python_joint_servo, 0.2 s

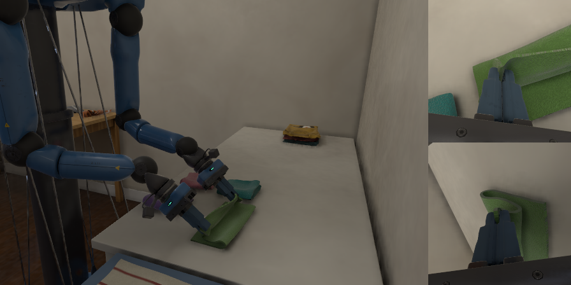R joints -26 -5 93 -22 -39 -56, 539 -52 844, 78 11 -62, -63 1 -78, 3. L joints -13 -9 97 -12 -34 164, 546 138 852, 80 -6 -59, -37 -83 -41, 5. Torso joints 736. Base. Camera 866 -692 1287, -41 87 -28, 90 43 2
right.servo_j([-0.450, -0.094, 1.615, -0.385, -0.681, -0.969])
right.gripper.move(0.003)
left.servo_j([-0.221, -0.161, 1.684, -0.210, -0.601, 2.866])
left.gripper.move(0.005)
torso.move(0.736)
base.move(0.000, 0.000, 0.000)

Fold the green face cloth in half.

right.servo_j([-0.440, -0.072, 1.596, -0.375, -0.679, -0.984])
right.gripper.move(0.000)
left.servo_j([-0.216, -0.146, 1.672, -0.208, -0.603, 2.859])
left.gripper.move(0.000)
